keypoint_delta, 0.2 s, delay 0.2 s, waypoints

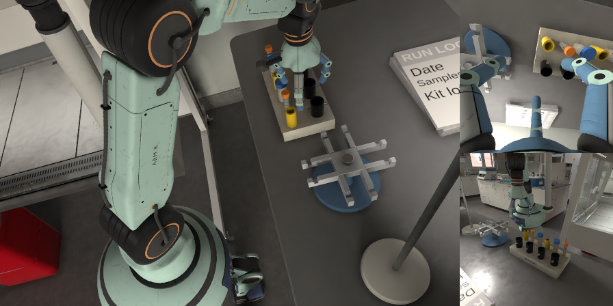R 34 661 611, 0 100 0, 18 0 98, 92, tips 0 -59 147, 44 26 147, -44 26 147. Base. Camera 874, -18 82 55, 98 22 0

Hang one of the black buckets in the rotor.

R537549542495501537507499466t500514500i483490500m517490500 B500500500
